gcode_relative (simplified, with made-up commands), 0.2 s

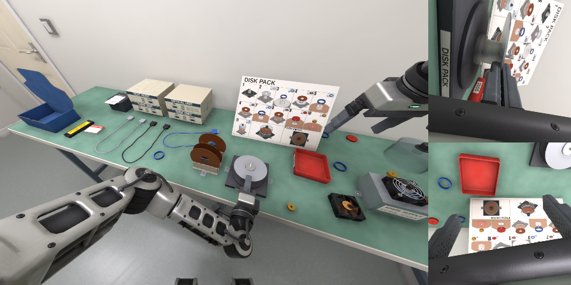R 395 -350 307, 30 0 -96, 0 100 0, 110. L 390 -126 66, 95 -31 -9, 8 -3 100, 1. Base. Head 0 46. Camera 121 0 537, 70 0 -72, 0 -100 0

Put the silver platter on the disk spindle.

T2 G91 G1 X0.1 Y0.1 Z-4.8 A0.0 B0.0 C0.0 S0.3
